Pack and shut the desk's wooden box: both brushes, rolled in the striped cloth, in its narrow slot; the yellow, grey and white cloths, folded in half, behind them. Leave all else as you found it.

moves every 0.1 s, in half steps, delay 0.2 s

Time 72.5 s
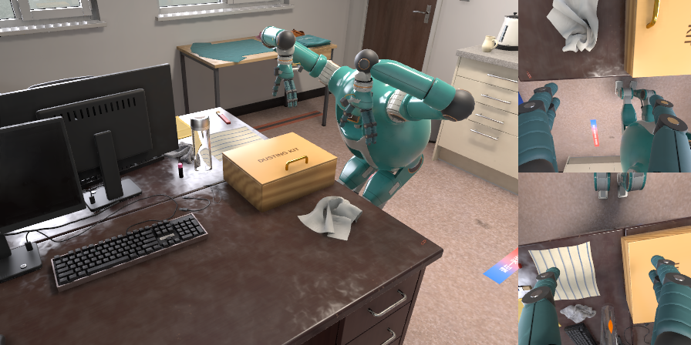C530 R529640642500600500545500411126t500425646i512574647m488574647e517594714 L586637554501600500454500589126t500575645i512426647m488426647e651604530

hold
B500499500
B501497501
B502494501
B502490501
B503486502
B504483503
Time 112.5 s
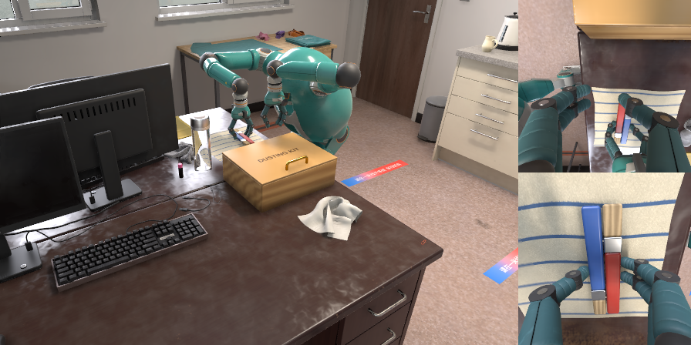C530 R482695669500600500586500552042t500470645i512529646m488529646e443627731 L520669643500600500414500448040t500529646i512472647m488472647e584605604

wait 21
R500502500
R500504500
R500504500
R500504500
R500506500
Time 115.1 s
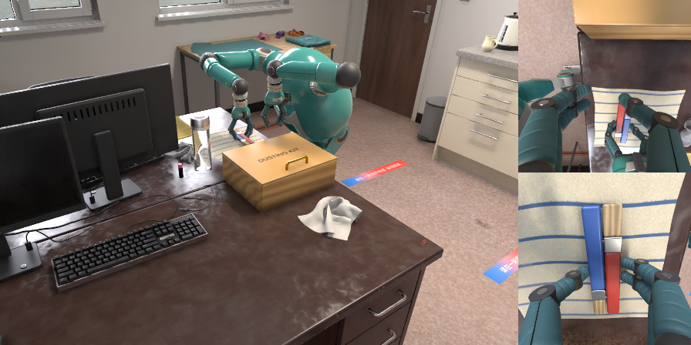C530 R482695669500600500586500552042t500470645i512529646m488529646e443628731 L520669643500600500414500448040t500529646i512472647m488472647e584605604

R500506500
R500506500
R500506500
hold
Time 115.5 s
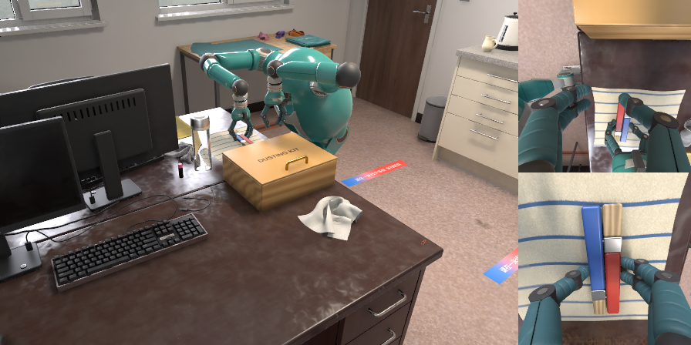C530 R482696669500600500586500552042t500470645i512529646m488529646e443628731 L520669643500600500414500448040t500529646i512472647m488472647e584605604

hold
Rt500514497i500489498
hold
Rt500514496
hold
hold
Rt500511497i500491498m500492498
Rt500512497i500490498m500490498
Rt500510498i500492499m500492499
Rt500503500i500497500m500497500
Rt500499500i500501500m500501500
Rt500498500i500502500m500502500
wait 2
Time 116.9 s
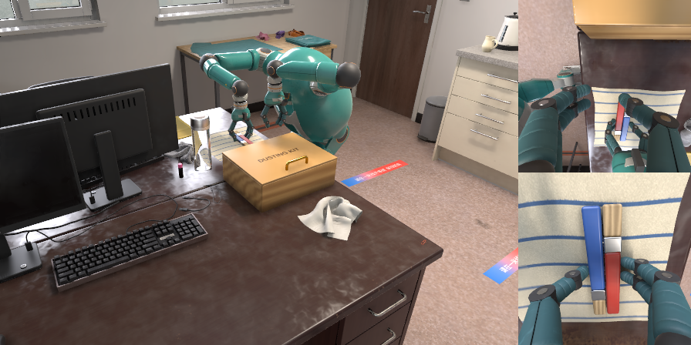C530 R482697669500600500586500552046t500468646i512531647m488531647e443629731 L520669643500600500414500448040t500529646i512472647m488472647e584605605

Rt500497500i500504500m500504500
Rt500495500i500505500
Ri500504500m500504500
hold
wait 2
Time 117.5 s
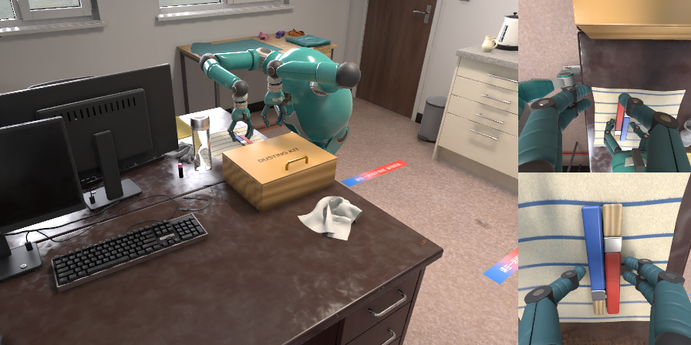C530 R482697669500600500586500552055t500463646i512536647m488535647e443629731 L520669643500600500414500448040t500529646i512472647m488472647e584605605

R500492500 L498504502
R500482500 L495510507
R500472500 L491518512
R500468502t500501500i500499500m500499500 L488526517
R500474510t500505499i500496499m500496499 L484532520
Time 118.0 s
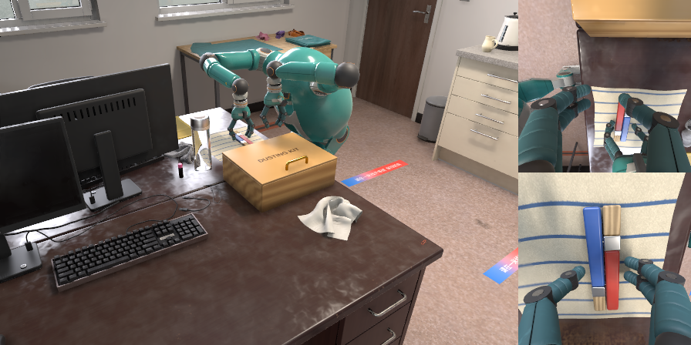C530 R482694670500600500586500552056t500463646i512536647m488536647e443628731 L519670644500600500414500448040t500529646i512472647m488472647e583605604

R501482520t500503500i500496500m500497500 L483534522i500501500m500501500
R505488538t500504500i500497500m500497500 L483536524
R506492552i500497500m500497500e483482535 L483536524
R507496558t500503500e484484537 L481536525
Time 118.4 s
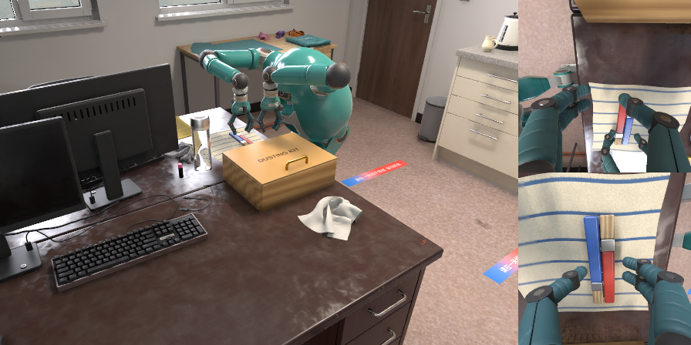C530 R483689673500600500586500552050t500466645i512533646m488533646e442625733 L516677649500600500414500448040t500529646i512472647m488472647e575605604

R509498557t500507498i500494499m500495499e484492537 L481536525
R510506553t500502500i500499500m500499500 L481536525
R509510547t500505499i500496499m500496499 L483534524t500499500
R507516539t500500501i500500501m500500501 L484532520
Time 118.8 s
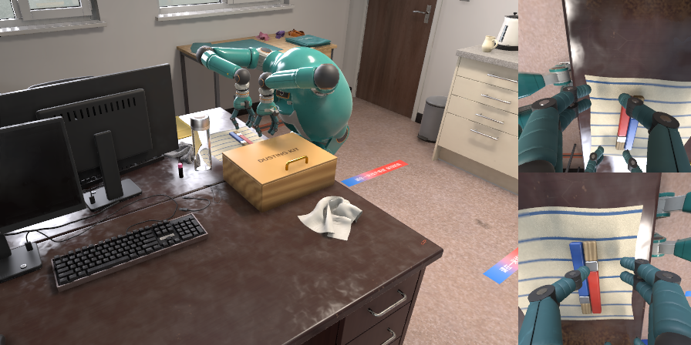C530 R484688685500600500586500552041t500471645i512529646m488529646e438622741 L512685654500600500414500448039t500529646i512473647m488473647e565606604

R507520531t500504500i500496500m500496500 L486528518
R505516523t500500501i500500501m500500501 L491520512
R505512515t500499500i500499500m500499500 L494512510
R504506507 L497506505
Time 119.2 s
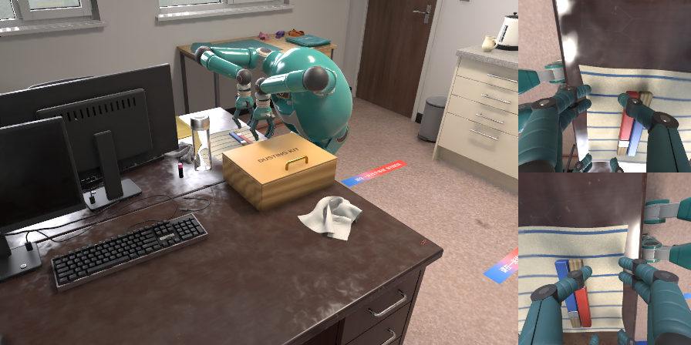C530 R486692694500600500586500552036t500474645i512527646m488527646e435624746 L508692658500600500414500448038t500528646i512473647m488473647e555608605

hold
Rt500499500
hold
R500500500 Li500501500m500501500
R498504500t500504500i500497500m500497500 L500504500
R498508500t500501500i500499500m500499500 L502508502t500499500
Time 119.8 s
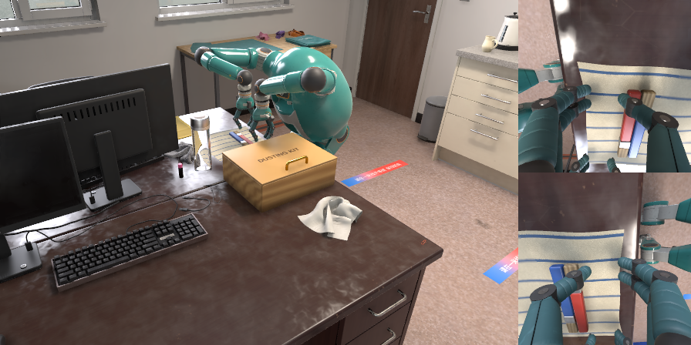C530 R487693695500600500586500552038t500472645i512527646m488527646e435624747 L508693659500600500414500448038t500528646i512473647m488473647e553609606

R498510498t500503499i500497499m500497499 L502510502i500501500
R500510498t500500501i500499500m500500501 L502510502
R500510500i500500501m500500501 L502510502t500496499i500503499m500504499
R498510500t500499501i500501501 L502510502t500499500i500501500m500501500
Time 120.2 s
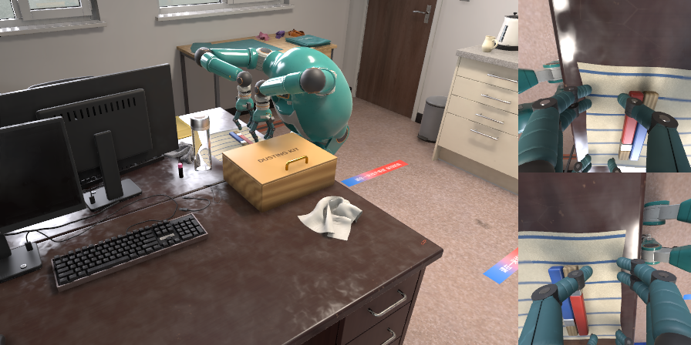C530 R486695695500600500586500552033t500475645i512525646m488525646e435625747 L508695659500600500414500448037t500527646i512474647m488474647e553610605

hold
R500502500
hold
hold
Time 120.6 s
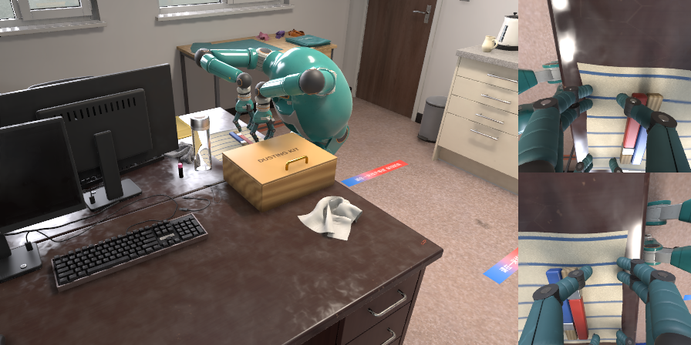C530 R486696695500600500586500552035t500474646i512525647m488526647e435626747 L508696660500600500414500448034t500526645i512475647m488475647e552611605

R500502500 L500502498
R500504500 L500504500
R500506500 L500504500
R500506500 L500504500
R500506500 L500506500
L500506500
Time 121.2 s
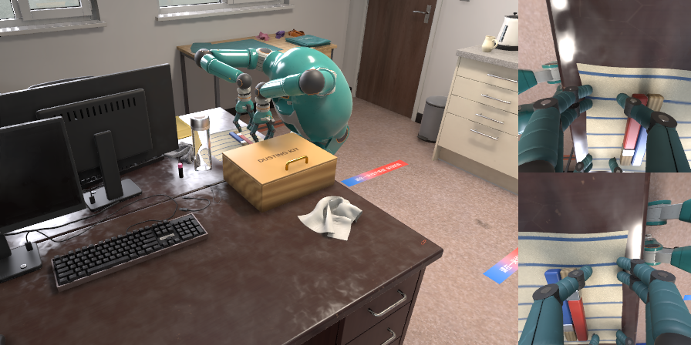C530 R486697695500600500586500552034t500474646i512525647m488525647e435627747 L508697660500600500414500448034t500526645i512475647m488475647e552611605

Rm500500499 L500506500
L500506500
hold
Rt500501499
Rm500500501
Ri500501500 Li500499501
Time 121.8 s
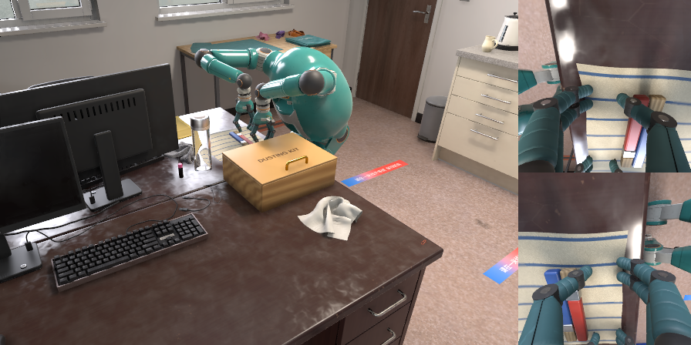C530 R486697695500600500586500552034t500474645i512525646m488525646e435627747 L508698660500600500414500448034t500526645i512476646m488476646e551612605

Ri500501500
Lm500499501
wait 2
Rt500503500i500498500m500497500 Lt500496499i500502500m500502500
Rt500513496i500490497m500490497 Lt500489497i500508498m500508498
Rt500522492i500483495m500483495 L500504498t500499500i500500501m500501500
Rt500519492i500484495m500484495 L500504498i500499501
R500502498t500490504i500507503m500507503
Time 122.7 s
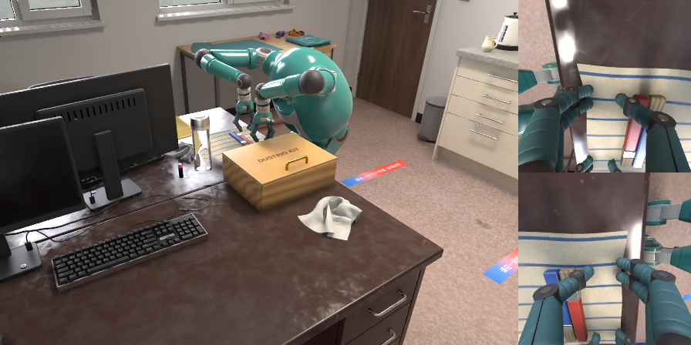C530 R486697695500600500586500552026t500479644i512522646m488522646e435627747 L508698660500600500414500448028t500522644i512477646m488478646e551612605

R500500500 L500500500i500497501m500497501
hold
Rt500492502i500509502m500509502 Li500497501m500498501
Rt500494502i500507502m500508502
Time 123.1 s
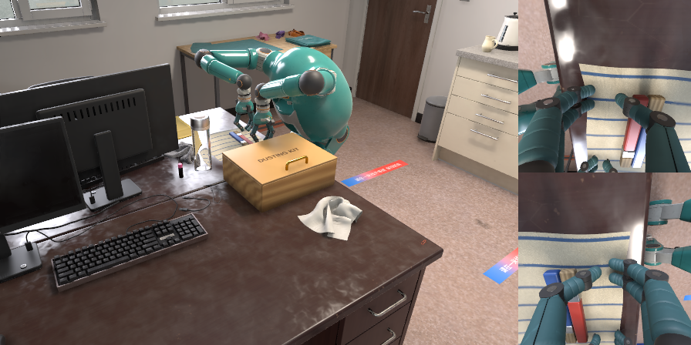C530 R486698695500600500586500552016t500483643i512516645m488516645e435627747 L508698660500600500414500448029t500524645i512478646m488478646e551612605

Ri500507502m500508502
Rt500497502i500505502m500505502 Li500499501m500500501
Rt500503499i500499500m500499500 Lt500497500i500502500m500502500
Rt500511496i500492498m500492498 L500504500t500491497i500507498m500507498
Rt500517493i500487496m500486496 L500506500t500496499i500504499m500504499
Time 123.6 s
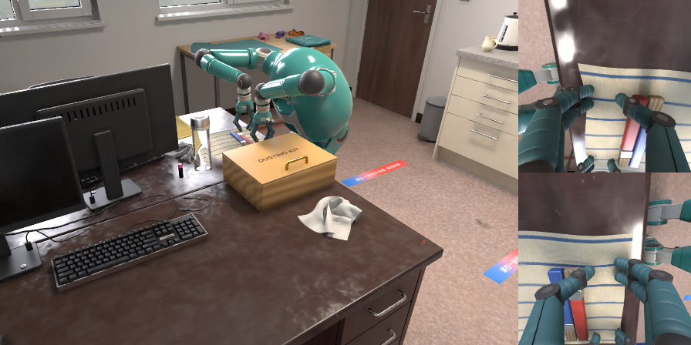C530 R486697695500600500586500552027t500477645i512521646m488522646e435627747 L508698660500600500414500448030t500524645i512477647m488477647e551612605

R500506500t500513495i500490497m500489497 Lt500501501i500500501m500500501
Rt500491503i500506502m500506502 Lt500504502i500497502
R500500500 L500500500m500496501
Rt500488505i500511504m500513504 Li500496501m500496501
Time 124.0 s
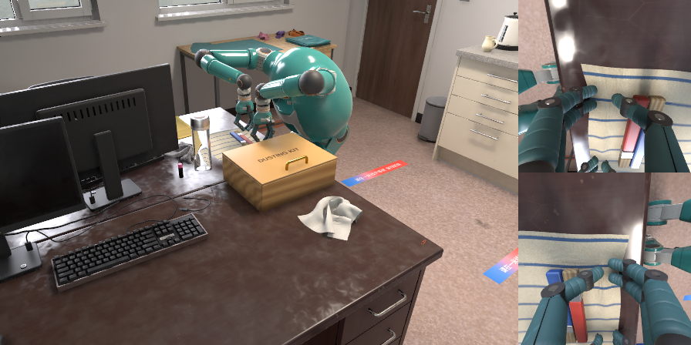C530 R486698695500600500586500552002t500492640i512511643m488511643e435628747 L508698660500600500414500448021t500519644i512482645m488481646e551612605

Rt500494502i500509503m500510503
Rt500495502i500509503m500509503 Li500496501
Rm500508503
Ri500508502m500508502
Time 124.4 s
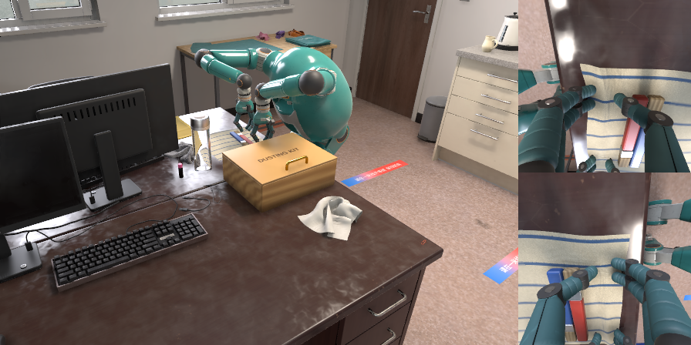C530 R486697695500600500586500552020t500481645i512518646m488518646e435627747 L508698660500600500414500448026t500522646i512480646m488479647e551612605

Rt500497501i500507502 Li500497501
Rt500500501i500503502m500504502 Lt500498500i500499501m500500501
Rt500505500i500496500m500496500 Lt500495500i500504500m500504500
Rt500506500i500495500m500495500 Lt500495500i500505500m500505500
Rt500506500i500494500m500494500 Lt500495500i500505500m500505500
Rt500506500i500495500m500495500 Lt500495500i500505500m500505500
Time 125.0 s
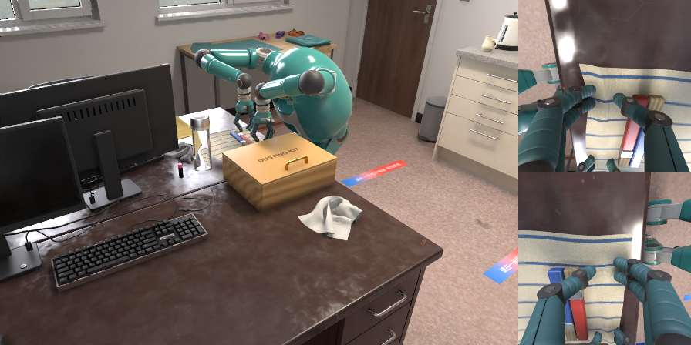C530 R486697695500600500586500552024t500480646i512520647m488520647e435627747 L508698660500600500414500448023t500520646i512480647m488480647e551612605

Rt500505500i500495500m500495500 Lt500495500i500505500m500505500
Rt500506500i500495500m500495500 L500504498t500495500i500505500m500505500
Rt500505500i500495500m500495500 Lt500495500i500505500m500505500
Rt500505500i500495500m500495500 L500506500t500495500i500504500m500505500
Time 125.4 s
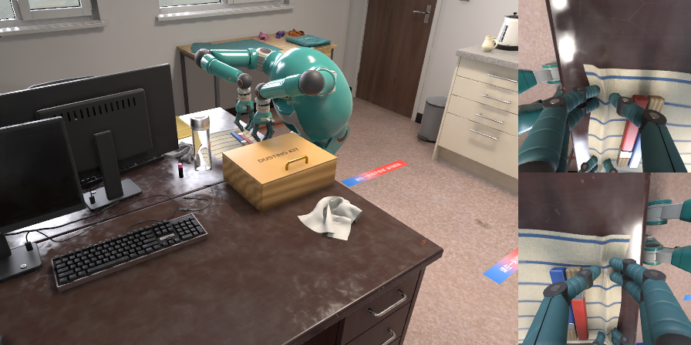C530 R486697695500600500586500552010t500487646i512514647m488514647e435627747 L508698660500600500414500448011t500514646i512486646m488486647e551612605

Rt500505500i500495500m500495500 Lt500495500i500504500m500505500
Rt500505500i500495500m500495500 L500506500t500495500i500504500m500504500
Rt500505500i500495500m500495500 Lt500499500i500505500m500505500
R500506502t500500499i500495500m500495500 Li500505500m500505500
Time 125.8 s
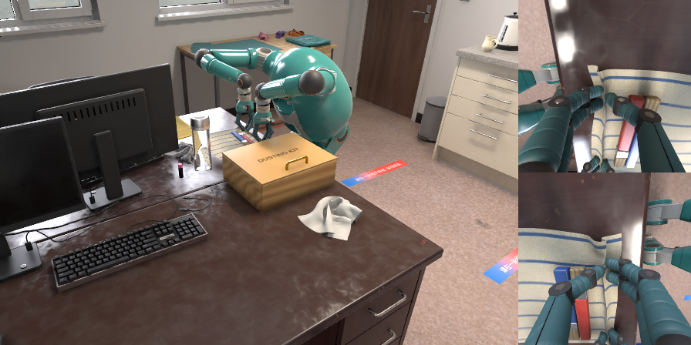C530 R486697695500600500586500552000t500492646i512508647m488508646e435627747 L508698660500600500414500448001t500509646i512491646m488492646e551612605

Ri500494500m500494500 Li500505500m500505500
Rt500503499i500497499m500498499 L500506498i500500499m500506500
Rt500516493i500491495m500491495 Lt500490496i500506497m500506497
Rt500526486i500483490m500483490 Lt500479489i500515493m500514492
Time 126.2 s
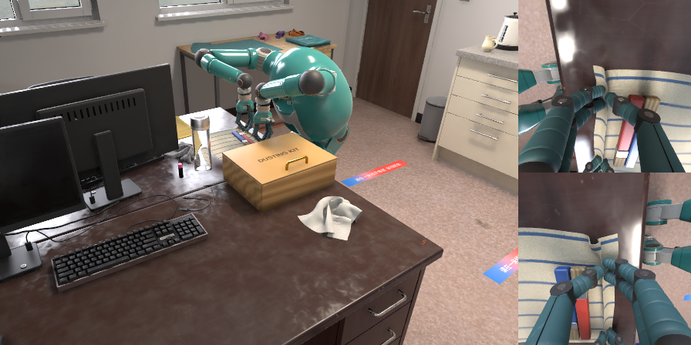C530 R487697695500600500586500552000t500491646i512504647m488505647e435627747 L509698660500600500414500448000t500510646i512493647m488495647e551612605

R498506500t500530481i500478487m500478487 L500504498t500470482i500521489m500520488
Lt500471482i500520489m500521488
L500504500m500521488
L500506500
